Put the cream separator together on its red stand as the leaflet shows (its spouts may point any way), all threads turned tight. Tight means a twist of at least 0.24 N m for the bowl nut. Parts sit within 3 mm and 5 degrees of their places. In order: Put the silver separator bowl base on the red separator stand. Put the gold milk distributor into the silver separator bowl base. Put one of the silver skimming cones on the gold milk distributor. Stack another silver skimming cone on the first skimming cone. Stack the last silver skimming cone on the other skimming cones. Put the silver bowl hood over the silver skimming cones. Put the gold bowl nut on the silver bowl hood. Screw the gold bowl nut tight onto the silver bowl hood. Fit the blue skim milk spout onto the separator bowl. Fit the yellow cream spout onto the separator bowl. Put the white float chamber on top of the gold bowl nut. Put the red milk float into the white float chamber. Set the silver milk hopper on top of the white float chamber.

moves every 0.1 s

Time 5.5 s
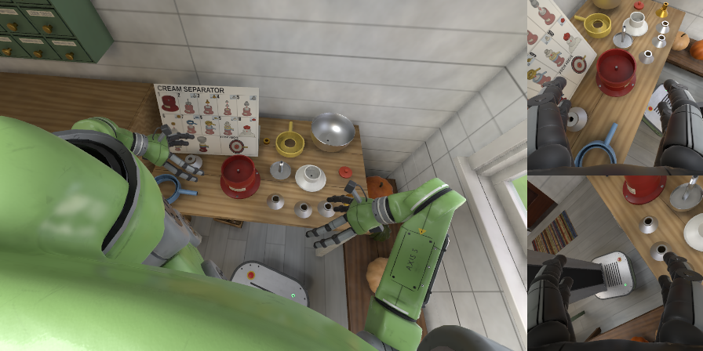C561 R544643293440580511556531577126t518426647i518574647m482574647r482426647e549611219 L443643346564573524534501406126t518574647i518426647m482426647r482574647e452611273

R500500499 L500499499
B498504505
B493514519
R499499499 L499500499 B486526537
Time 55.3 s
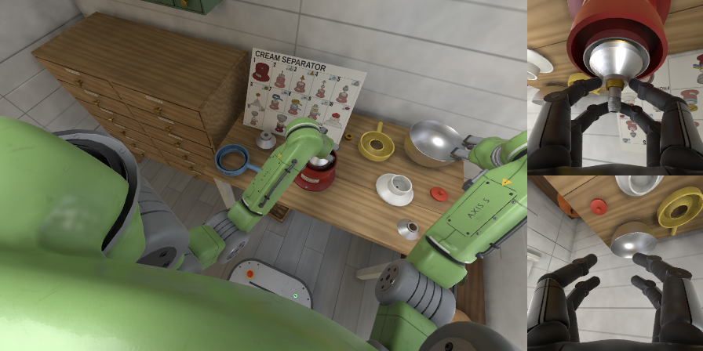C561 R636611322547576544431500572046t518469646i518531646m482531647r482469647e570612248 L551643357544576548424502565038t518527647i518473647m482488642r482512642e476633279

L499499499t500506500i500494500m500482504r500518504
Lm500485503r500515503
hold
Lm500495501r500505501
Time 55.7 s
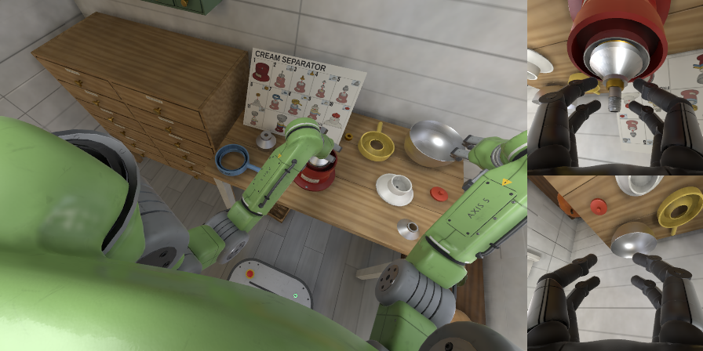C561 R636611322547576544431500572046t518469646i518531646m482531647r482469647e570612248 L551643356544576548424502565047t518532647i518469647m482471646r482529646e476633279

L499498499
L497490497
L495480494500501499500
L494472490500502499500
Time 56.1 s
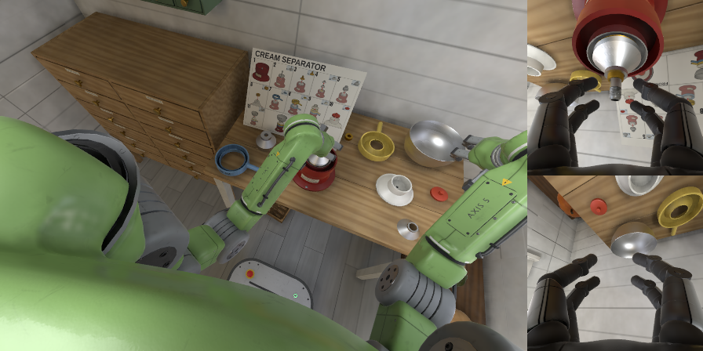C561 R636611322547576544431500572046t518469646i518531646m482531647r482469647e570612248 L550637355545576548425503566047t518532647i518469647m482469647r482531647e476632279

L496470486500504500500e504495505
L506475480500507500500e506495504
L516481474500509500500e508496501
L527491469500511500500e508497498
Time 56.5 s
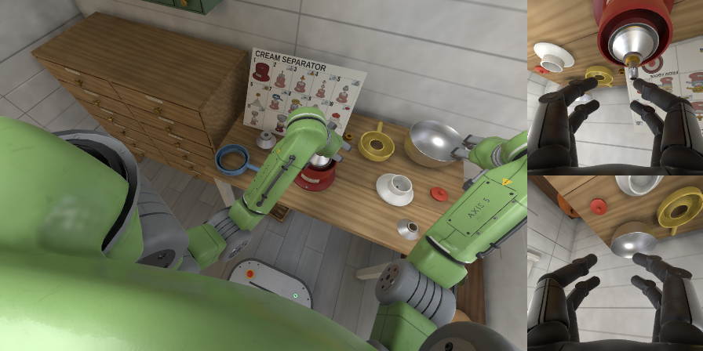C561 R636611322547576544431500572046t518469646i518531646m482531647r482469647e570612248 L554628346549575543432503573047t518532647i518469647m482469647r482531647e478630280

L534500466500513500500e508499496
L537508465500515499500e507501496
L538512467501516499500e507503496
Re500496499 L538515469501517499500e508503497
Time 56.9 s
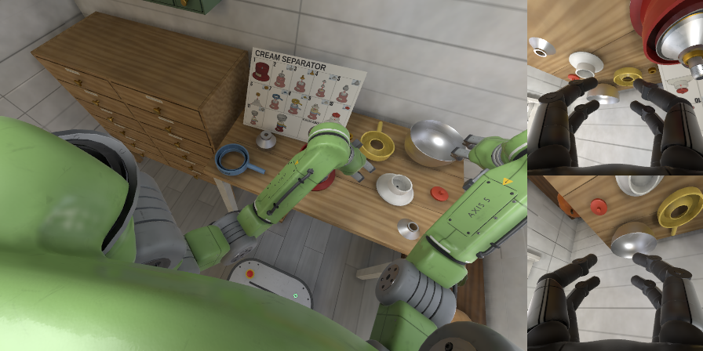C561 R636610322547576544431500572046t518469646i518531646m482531647r482469647e570612248 L570631332557575533449502586047t518532647i518469647m482469647r482531647e481630278

Re499495498 L538516470501518499500e510503499
L538519470500518499500
L538520471500518499500
L538520473500518498500
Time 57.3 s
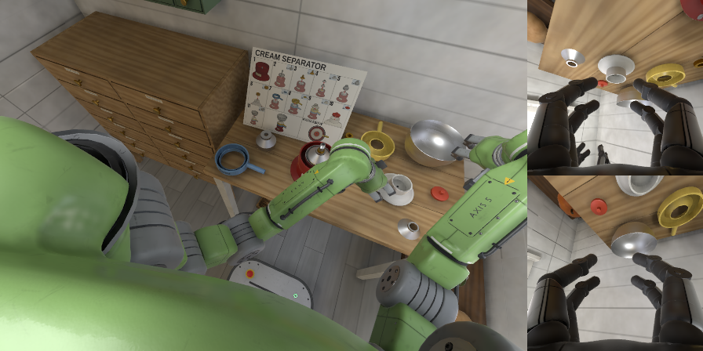C561 R636610322547576544431500572046t518469646i518531646m482531647r482469647e569611247 L587639319564575517472501596047t518532647i518469647m482469647r482531647e486630277

L538522473501518498500
L538523473501517498500
L538523474501516499500
L537523475500515499500
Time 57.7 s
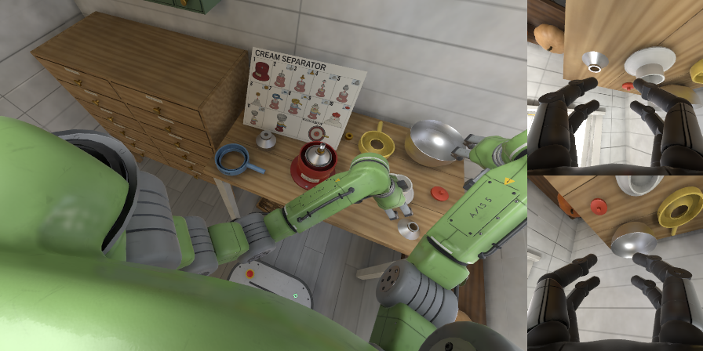C561 R636610322547576544431500572046t518469646i518531646m482531647r482469647e569611247 L603649308567574502496500600047t518532647i518469647m482469647r482531647e493629278

L536523476500514499500
L531521479501511499500
L526518483501509498500
L519516487500506498500
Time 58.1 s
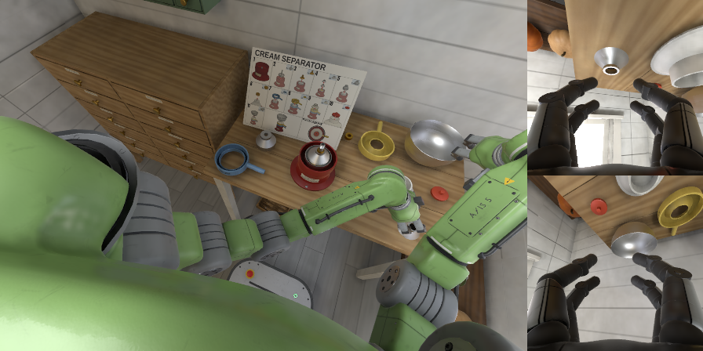C561 R636610322547576544431500572046t518469646i518531646m482531647r482469647e569611247 L616658299568573492512500599047t518532647i518469647m482469647r482531647e501627278

L514513491500504499500
L507507496
L502502499500501500500
hold
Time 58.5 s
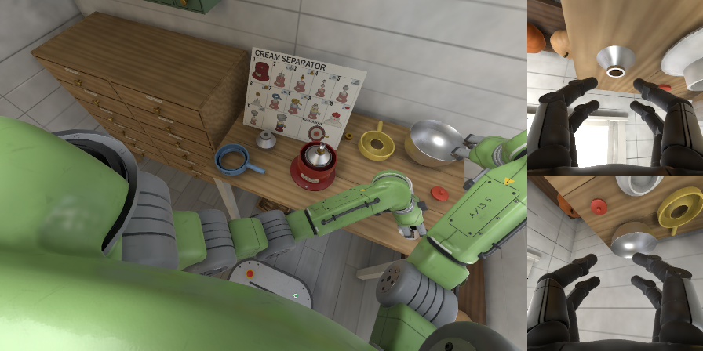C561 R636610322547576544431500572046t518469646i518531646m482531647r482469647e569611247 L619661298567573490514500599047t518532647i518469647m482469647r482531647e504625279

hold
hold
hold
L504505499
L510512498
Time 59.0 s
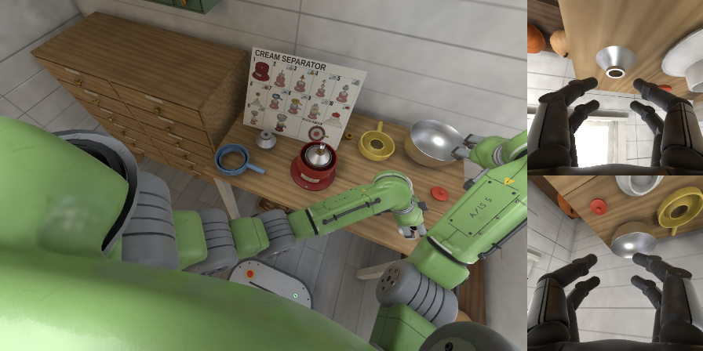C561 R636610322547576544431500572046t518469646i518531646m482531647r482469647e569611247 L621662298567573490515500599047t518532647i518469647m482469647r482531647e505625279

L514516497
L514515497501500499500
L512513498
L509510498
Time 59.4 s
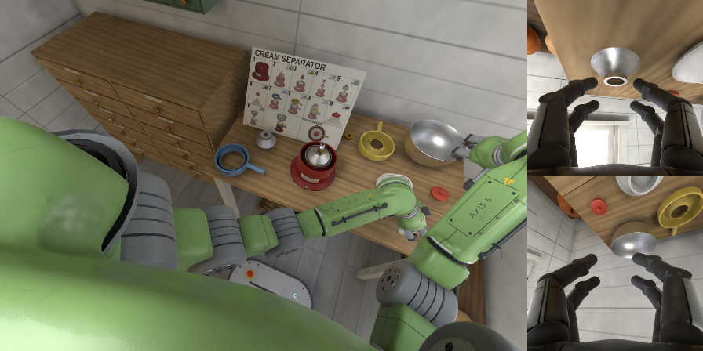C561 R636610322547576544431500572046t518469646i518531646m482531647r482469647e569611247 L626669297568573490515500599047t518532647i518469647m482469647r482531647e510623279

L504505499
L500502499
hold
hold
Lt500494500i500506500m500506500r500494500
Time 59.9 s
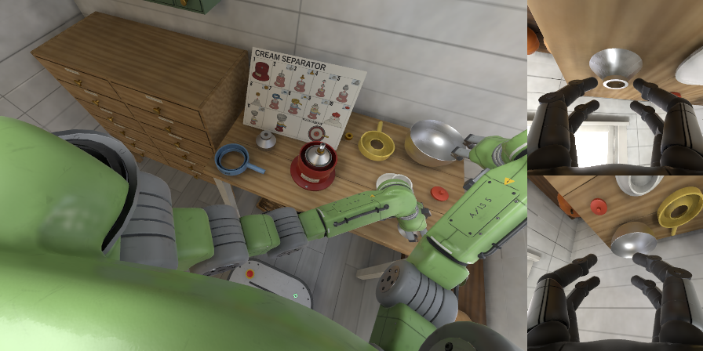C561 R636610322547576544431500572046t518469646i518531646m482531647r482469647e569611247 L627670296568573491515499599047t518532647i518469647m482469647r482531647e511622279

Lt500489500i500511500m500511500r500489500
Lt500488500i500512500m500512500r500488500
Lt500497499i500504499m500504499r500496499
Lt500494498i500510497m500510497r500490497
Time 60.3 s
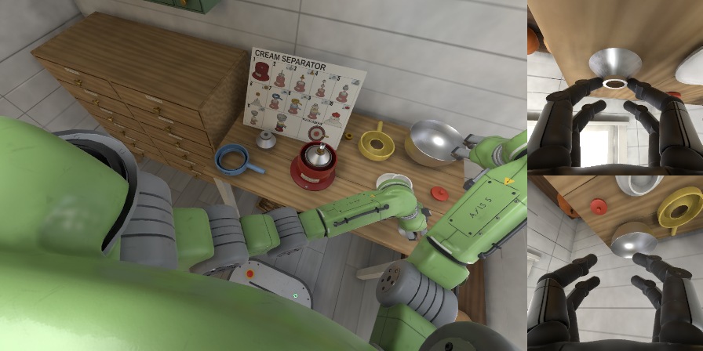C561 R636610322547576544431500572046t518469646i518531646m482531647r482469647e569611247 L627670296568573491515499599031t518523647i518476647m482479646r482521646e511622279

Lt500489495i500518493m500515494r500485494
Lt500486495i500520492m500517493r500483493
Lt500485495i500521493m500513495r500487495
L499495500
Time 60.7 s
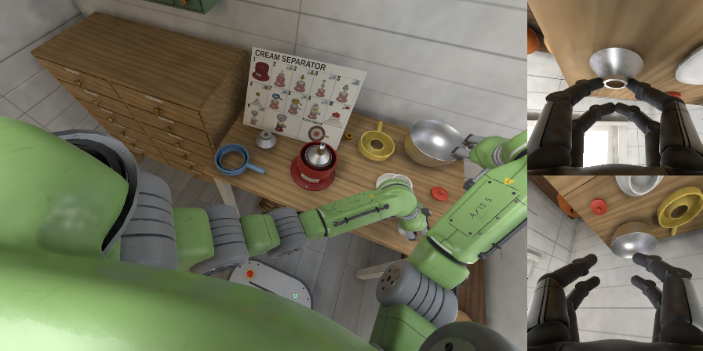C561 R636610322547576544431500572046t518469646i518531646m482531647r482469647e569611247 L627670296568573490515499599027t518521646i518478646m482494641r482506641e511622279

L498487501500499500500t500486496m500504499r500496499
L493480504500498500500
L485478510500496500500
L476477516500493500500
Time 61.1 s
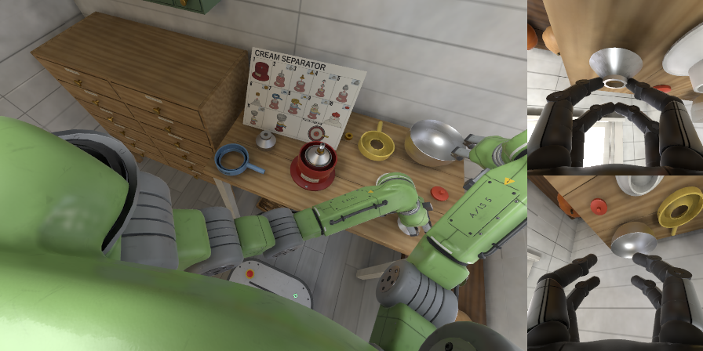C561 R636610322547576544431500572046t518469646i518531646m482531647r482469647e569611247 L623662300568573493510500599027t518521646i518478647m482494641r482506641e508623279

L469474522500490500500
L465473525500488500500
L463472527500487500500
L463473527500486500500
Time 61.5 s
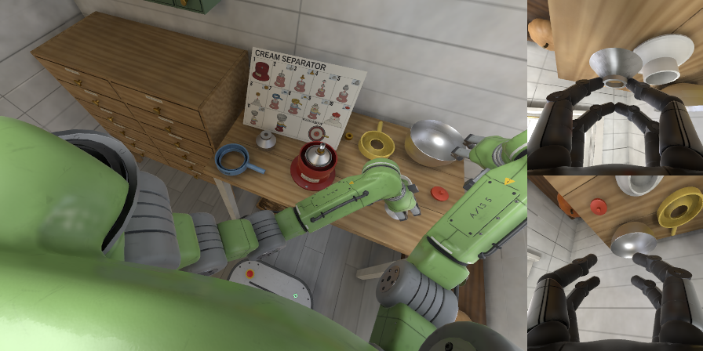C561 R636610322547576544431500572046t518469646i518531646m482531647r482469647e569611247 L609651311568573505493500600027t518521646i518478647m482494641r482506641e499627279

L462473528500485500500
L461474528500484500500
L461475528500483500500
L461475528500483501500
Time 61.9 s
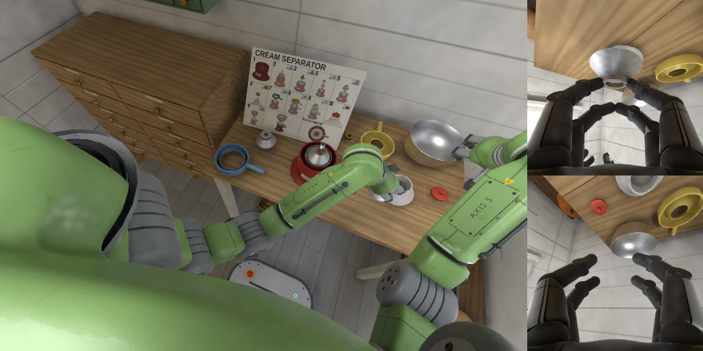C561 R636610322547576544431500572046t518469646i518531646m482531647r482469647e569611247 L593641323566572521470500595027t518521646i518478647m482494641r482506641e491629278

L461475529500483501500
L461476529500482500500
L461477529500483500500
L461477529500484501500
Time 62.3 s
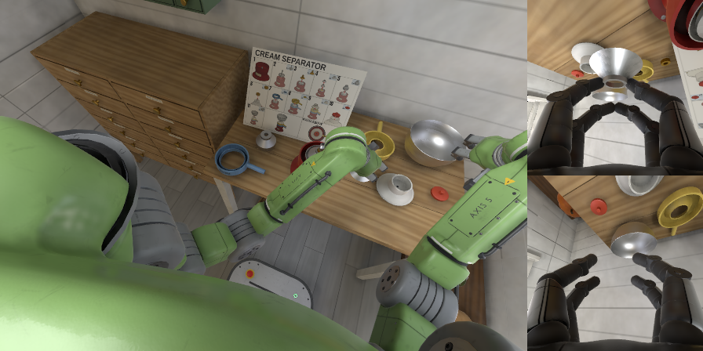C561 R636610322547576544431500572046t518469646i518531646m482531647r482469647e569611247 L577631335559573536448500586027t518521646i518478647m482494641r482506641e486628279

L460478530500484501500
L460480530500484500500
L460481530500486500500
L462484528500488500500
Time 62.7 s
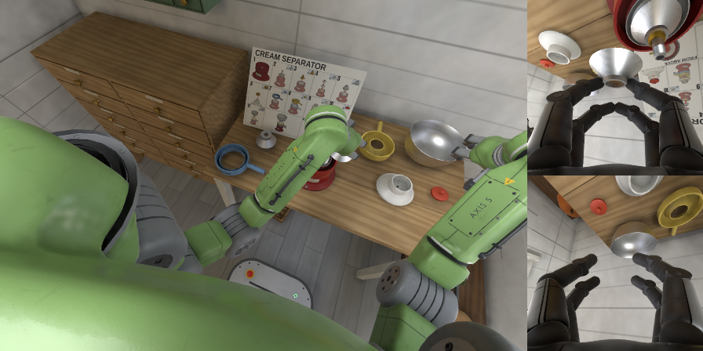C561 R636610322547576544431500572046t518469646i518531646m482531647r482469647e569611247 L561623348550573547432501573027t518521646i518478647m482494641r482506641e483626281

L467490524500490501500
L473498519500492501500
L481504514500495500500
L489506508501497500500
